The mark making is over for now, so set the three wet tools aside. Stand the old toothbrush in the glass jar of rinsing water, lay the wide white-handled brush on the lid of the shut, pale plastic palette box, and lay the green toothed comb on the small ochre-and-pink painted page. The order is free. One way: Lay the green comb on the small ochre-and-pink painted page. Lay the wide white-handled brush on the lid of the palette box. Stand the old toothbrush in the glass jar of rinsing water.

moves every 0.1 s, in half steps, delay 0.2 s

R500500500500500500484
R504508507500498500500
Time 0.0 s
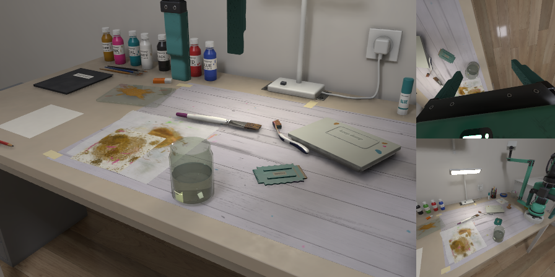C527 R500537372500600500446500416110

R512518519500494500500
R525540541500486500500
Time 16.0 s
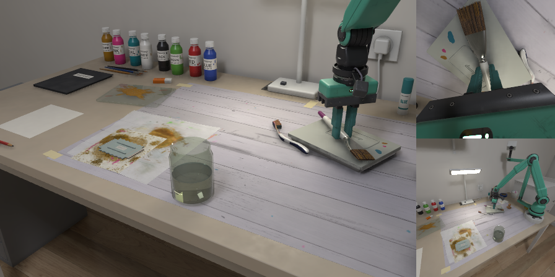C527 R571606456500600500402500482022

hold
R500492500
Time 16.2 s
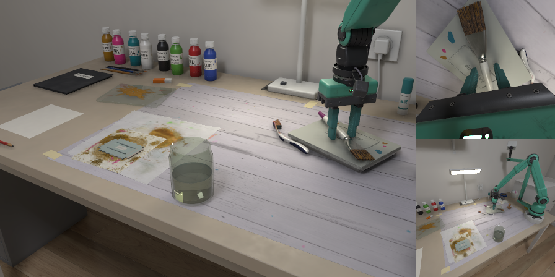C527 R571606456500600500402500482036

R498476501
R486460509500502500500
R453452526500504500500
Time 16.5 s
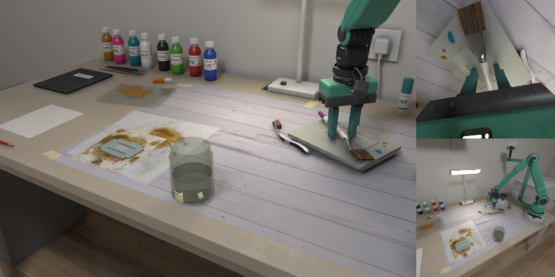C527 R571606456500600500402500482036

R420454543500506500500
R396466558
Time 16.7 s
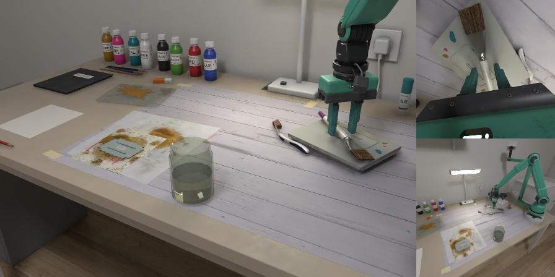C527 R570602457500600500402500483036

R385482563500506500500
R380498565
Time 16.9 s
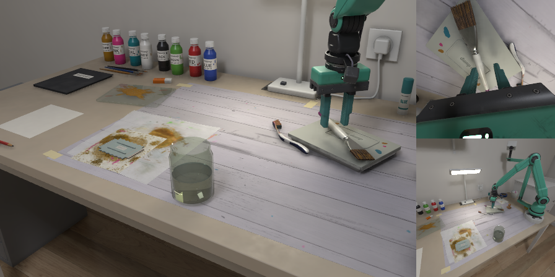C527 R563598461500600500401500484036

R392512559500506500500
R418524545
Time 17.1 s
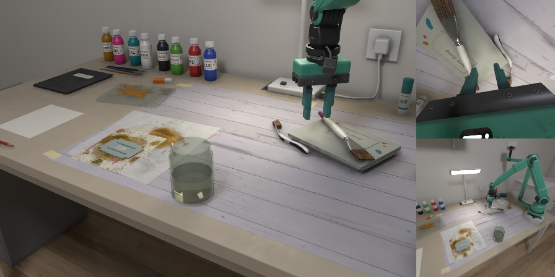C527 R553597466500600500401500486036

R448528529
hold
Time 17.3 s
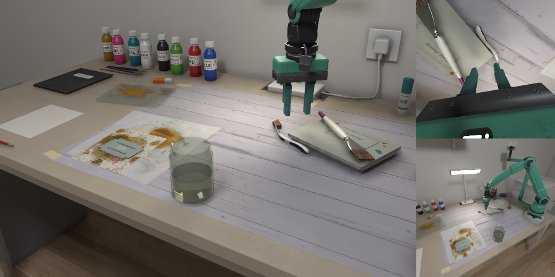C527 R544598471500600500401500487036

R490510506
hold
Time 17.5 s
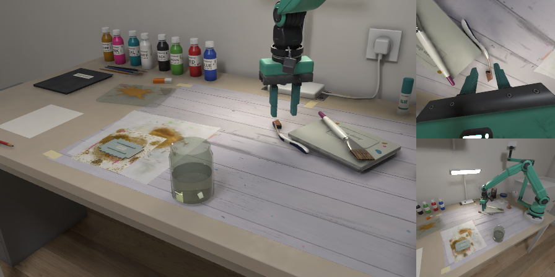C527 R540600473500600500401500488036

hold
hold
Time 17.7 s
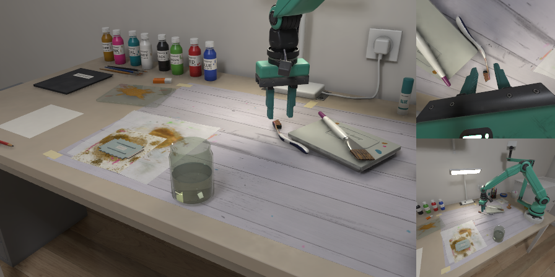C527 R539601473500600500401500488036

R500514500500502500500
R500528500
R500546500500504500500
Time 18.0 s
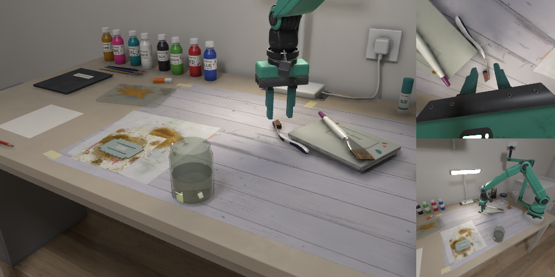C527 R539601473500600500401500488036

R500552498
R500550498
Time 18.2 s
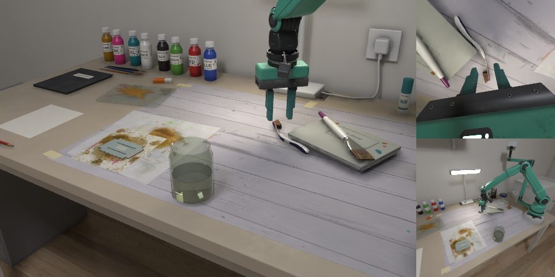C527 R539604473500600500401500489036

R500542500
hold
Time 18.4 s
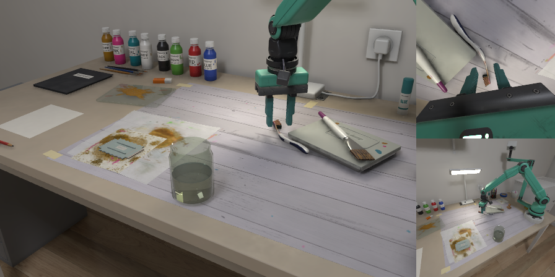C527 R539608473500600500401500490036

R500512500
hold
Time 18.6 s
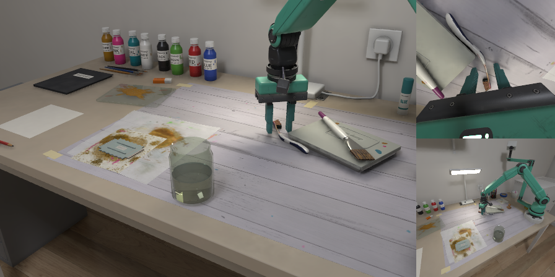C527 R539612473500600500401500490036

hold
hold
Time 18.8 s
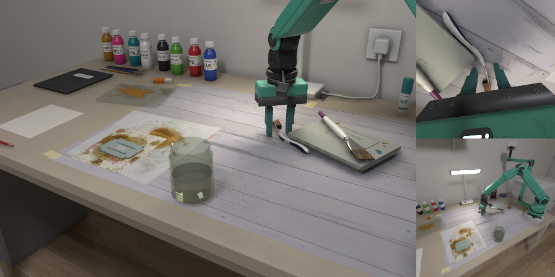C527 R539612473500600500401500490036

R500500500500500500464
hold
hold
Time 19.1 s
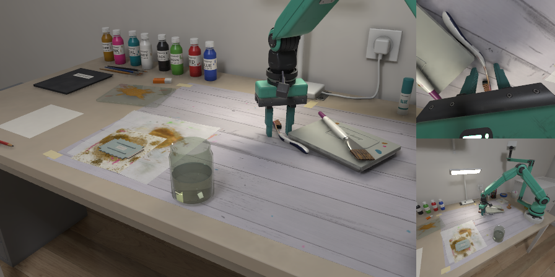C527 R539612473500600500401500490036

hold
hold
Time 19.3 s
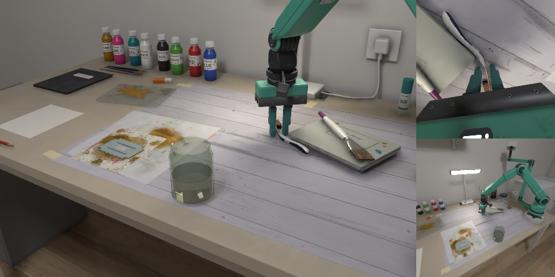C527 R539612473500600500401500490007

hold
R498496500
R494490499
R481486492
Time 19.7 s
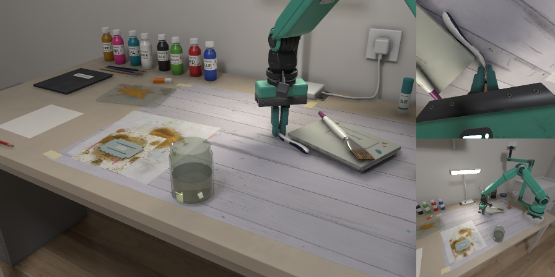C527 R539612473500600500401500490007

R463490481
R458500478
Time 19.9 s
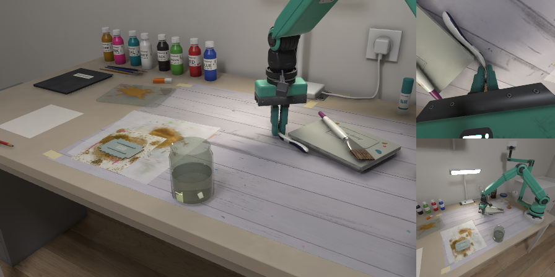C527 R538611473500600500401500490007

R465510482
R478514489
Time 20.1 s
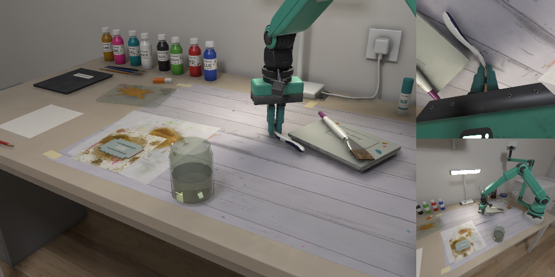C527 R535611471500600500401500490007

hold
hold
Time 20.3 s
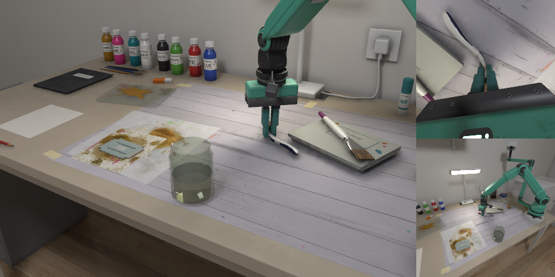C527 R532612470500600500401500490007

hold
R500500500500500500520
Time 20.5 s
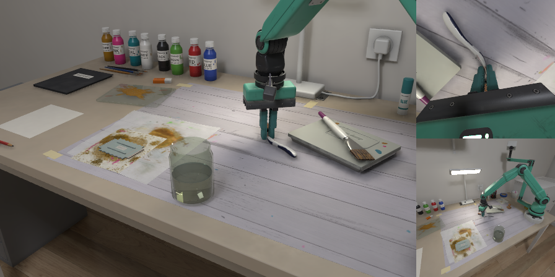C527 R532612469500600500401500490007

hold
hold
hold
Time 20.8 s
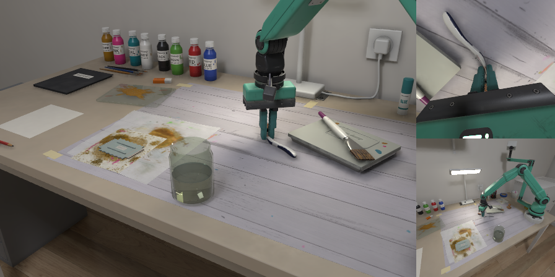C527 R532612469500600500401500490008

R500498500
R500486500500498500500
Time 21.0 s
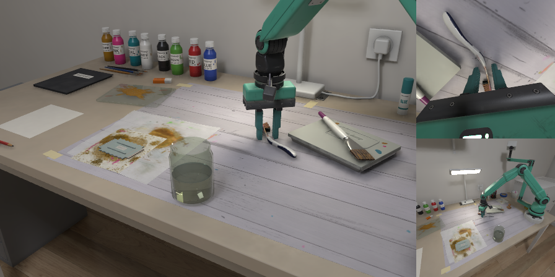C527 R532612469500600500401500490027

R503474495500494500500
R512470476500480500500
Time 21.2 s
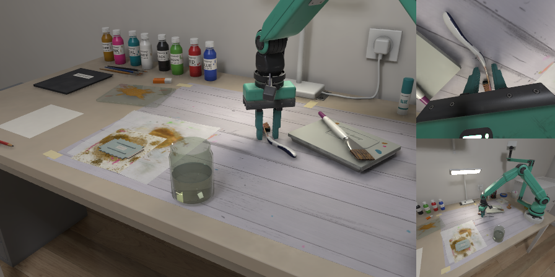C527 R532612469500600500401500490027

R521476454500468500500
R530488435500458500500
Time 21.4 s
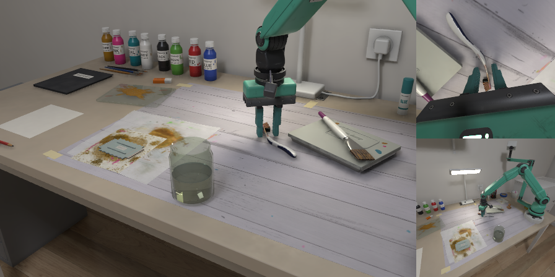C527 R532609468500600500401500486027

R534496426500452500500
R533508430500452500500
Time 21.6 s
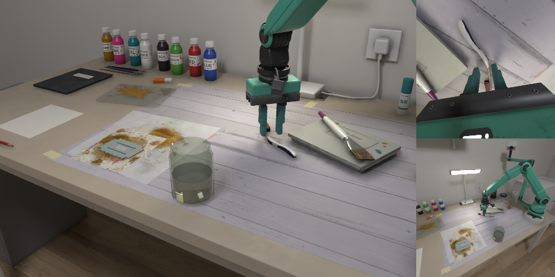C527 R535608463500600500403500475027

R529516439500456500500
R520524459500468500500
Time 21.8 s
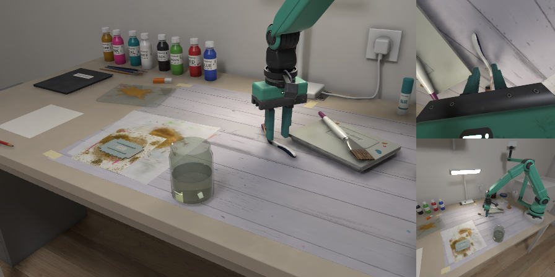C527 R538608457500600500408500461027

R511528478498480500500
R504522493
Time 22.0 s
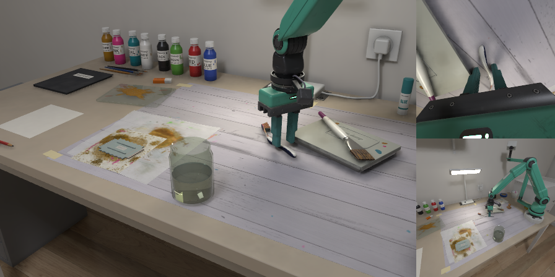C527 R540610453500600500413500451027

hold
R500504500500500500500
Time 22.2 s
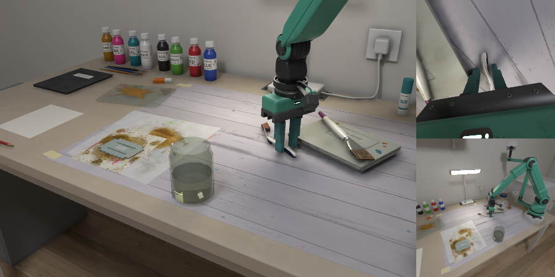C527 R540612452500600500415500448027

hold
hold
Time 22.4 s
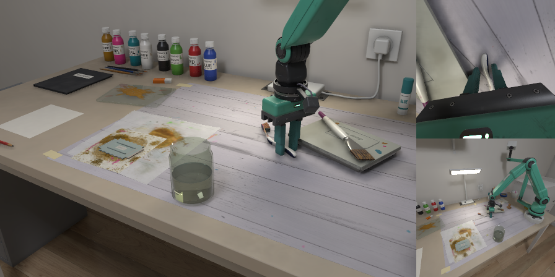C527 R540612452500600500415500448027

R500500500500500500473
hold
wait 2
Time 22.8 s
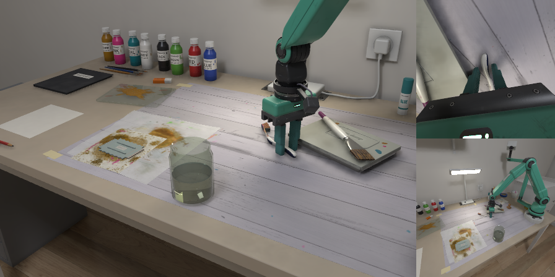C527 R540612452500600500415500448024

R500498500
R500484500502502500500
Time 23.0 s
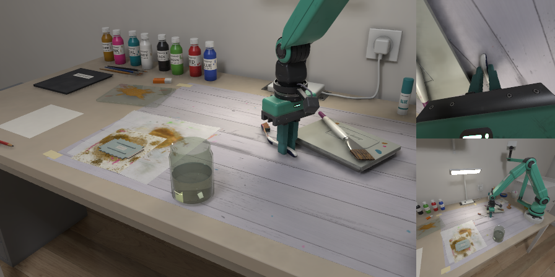C527 R540612452500600500415500448013

R500466500503506503500
R498446500511518507500
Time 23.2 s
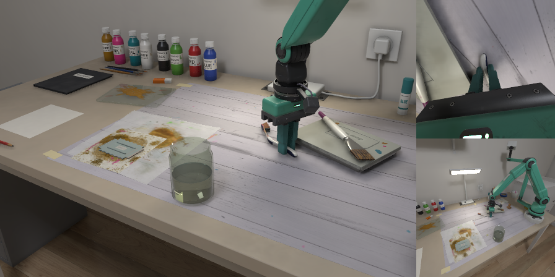C527 R540612452500600500415500448013

R495432497518528510500
R490426491521536515500
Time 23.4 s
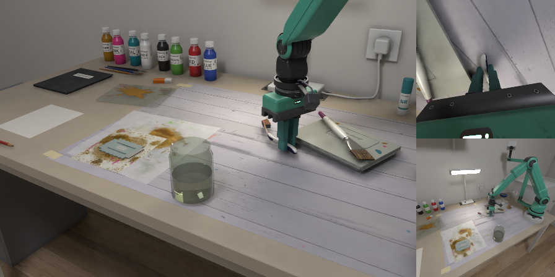C527 R540608452499600502413500451013

R486424489522538520500
R481428485522540521500
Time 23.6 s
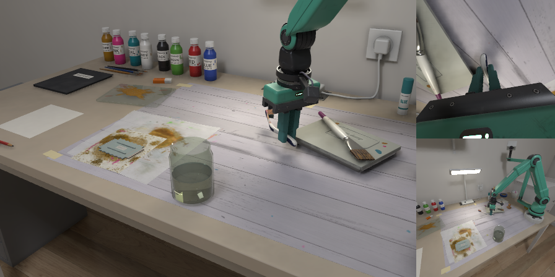C527 R540602452495600509409499460013

R475432482521540523500
R469436476518540527500
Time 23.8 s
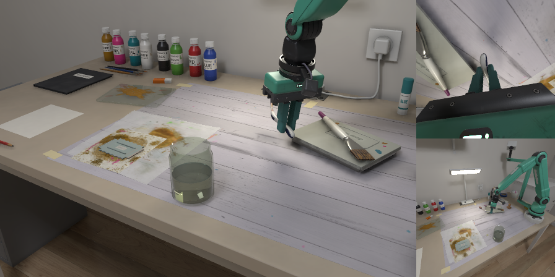C527 R538596450491598516405496470013

R465440473518538529500
R460444468516536530500
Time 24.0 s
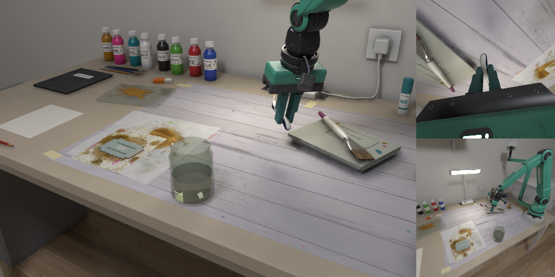C527 R536590449486596523402490481013

R455450465513536534500
R449454462510534535500
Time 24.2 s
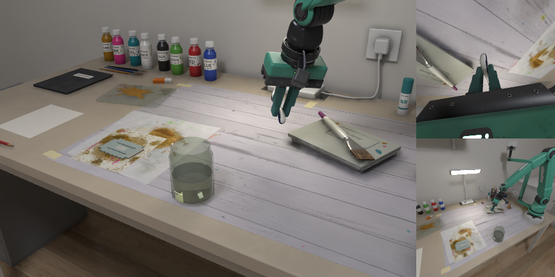C527 R533585446481594529402482491013

R446458459507532539500
R443460456505530540500
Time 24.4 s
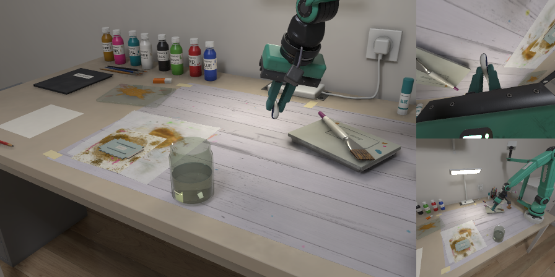C527 R529581443475590535404473501013

R439464453503530542500
R439464453500528543500
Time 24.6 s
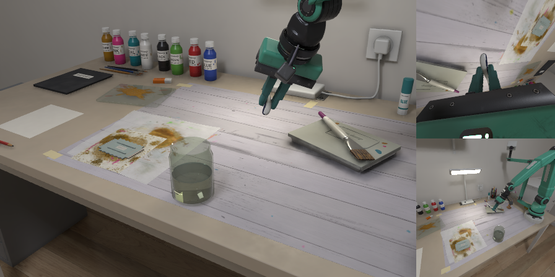C527 R525578440468586539408462509013

R439464453498526545500
R441464453496524544500
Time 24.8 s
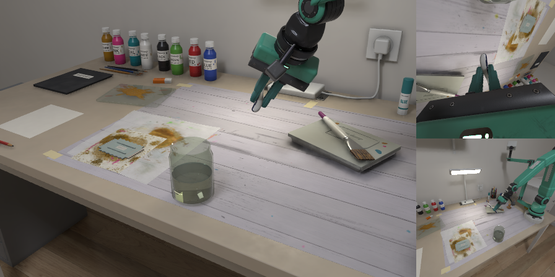C527 R520575436461582543414451516013

R441466453493522546500
R441466455492522545500
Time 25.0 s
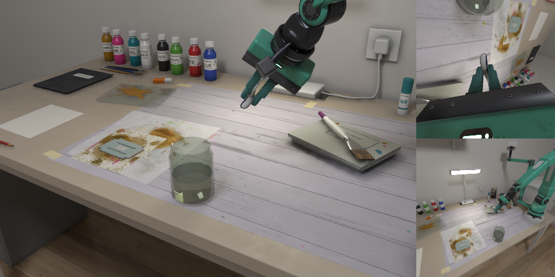C527 R515572432455577545423441523013

R443468456488520544500
R443466456485518546500
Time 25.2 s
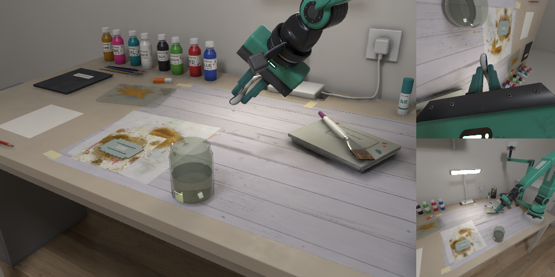C527 R510569429448571546433432529013

R443466456485516546500
R444466456483514545500
